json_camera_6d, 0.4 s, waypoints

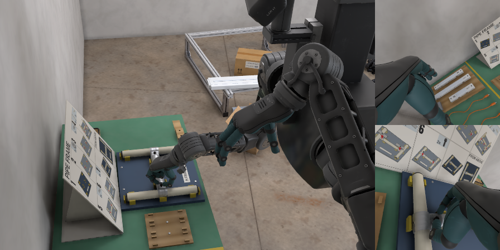R -93 210 1516, -2 81 59, -93 -22 28, 5, tips 18 32 107, 18 61 108, 6 44 67, -10 41 60. L 124 53 888, -3 81 58, 99 -8 15, 96, tips 15 12 123, 21 -106 124, 4 -106 125, -13 -107 122. Base. Camera 1848, 2 -82 -58
{"right": {"position": [-0.093, 0.210, 1.516], "rotation": [-0.361, 0.541, -0.760, -0.933, -0.224, 0.283], "gripper": 0.005, "thumb": [0.018, 0.032, 0.107], "index": [0.018, 0.061, 0.108], "middle": [0.006, 0.044, 0.067], "ring": [-0.010, 0.041, 0.060]}, "left": {"position": [0.124, 0.053, 0.888], "rotation": [-0.167, -0.575, 0.801, 0.986, -0.075, 0.151], "gripper": 0.096, "thumb": [0.015, 0.012, 0.123], "index": [0.021, -0.106, 0.124], "middle": [0.004, -0.106, 0.125], "ring": [-0.013, -0.107, 0.122]}, "base": [0.000, 0.000, 0.000]}

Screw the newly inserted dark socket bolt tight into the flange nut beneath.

{"right": {"position": [-0.094, 0.211, 1.514], "rotation": [0.514, 0.509, -0.691, -0.858, 0.284, -0.429], "gripper": 0.005, "thumb": [0.018, 0.032, 0.107], "index": [0.018, 0.062, 0.108], "middle": [0.006, 0.044, 0.073], "ring": [-0.010, 0.040, 0.066]}, "left": {"position": [0.124, 0.053, 0.888], "rotation": [-0.168, -0.572, 0.803, 0.985, -0.078, 0.151], "gripper": 0.096, "thumb": [0.015, 0.012, 0.123], "index": [0.021, -0.106, 0.124], "middle": [0.004, -0.106, 0.125], "ring": [-0.013, -0.107, 0.122]}, "base": [0.001, 0.000, 0.000]}
